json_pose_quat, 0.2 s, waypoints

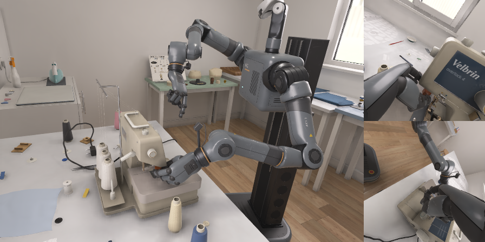R 516 144 1000, 41 -12 -91, -42 86 -30, 0, tips 35 77 95, 30 110 121, 6 40 65, -13 38 60. L 570 404 863, 64 -57 -51, -56 -80 21, 6, tips 15 -30 123, 25 -60 125, 6 -45 63, -14 -43 56. Base. Camera 605 1051 1312, -14 -91 -38, -99 12 6
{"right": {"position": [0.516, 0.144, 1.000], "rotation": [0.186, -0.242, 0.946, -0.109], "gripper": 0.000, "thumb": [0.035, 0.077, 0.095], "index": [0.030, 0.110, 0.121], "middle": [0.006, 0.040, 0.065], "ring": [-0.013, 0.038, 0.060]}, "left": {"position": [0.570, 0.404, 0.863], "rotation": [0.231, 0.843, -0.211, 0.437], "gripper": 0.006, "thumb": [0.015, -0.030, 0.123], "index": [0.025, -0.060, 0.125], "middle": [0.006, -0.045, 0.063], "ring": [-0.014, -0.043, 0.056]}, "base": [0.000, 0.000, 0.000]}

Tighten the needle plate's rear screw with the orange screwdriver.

{"right": {"position": [0.517, 0.145, 1.000], "thumb": [0.035, 0.077, 0.094], "index": [0.029, 0.110, 0.120]}, "left": {"position": [0.570, 0.405, 0.862], "rotation": [0.231, 0.844, -0.211, 0.436], "gripper": 0.000, "thumb": [0.020, -0.053, 0.115], "index": [0.023, -0.038, 0.115], "ring": [-0.013, -0.042, 0.057]}}
